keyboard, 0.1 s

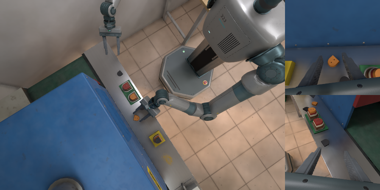R -191 1008 382, -3 73 -69, -100 0 4, 68. L -20 1060 -41, -53 72 -45, -65 0 76, 57. Base. Camera 1143, 1 100 10, 100 -1 0

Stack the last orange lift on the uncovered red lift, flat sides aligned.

L> w1 q7
